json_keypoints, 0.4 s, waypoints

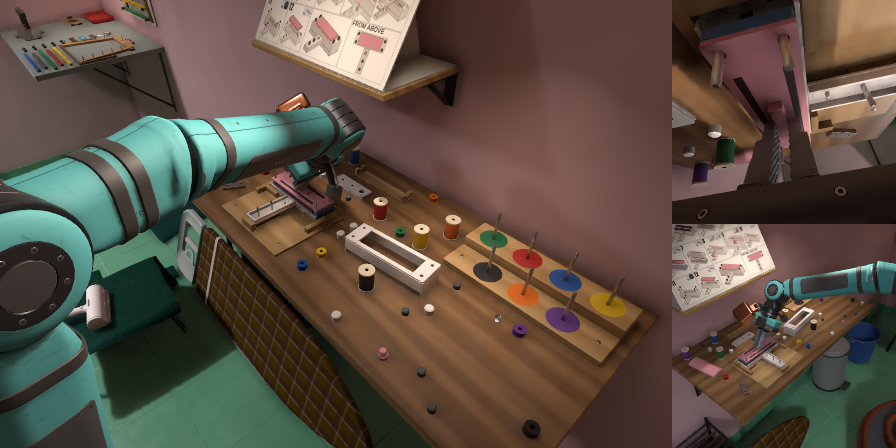R 683 325 57, 2 59 -81, -100 4 0, 11. Camera 214 -334 588, 51 59 -63, 74 -67 -3
{"arm": {"points": [680.6, 254.2, 153.7, 698.8, 324.0, 56.5, 667.9, 325.2, 56.6]}}

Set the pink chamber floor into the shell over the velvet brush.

{"arm": {"points": [680.7, 253.8, 152.9, 706.4, 323.4, 55.9, 660.5, 325.3, 55.9]}}
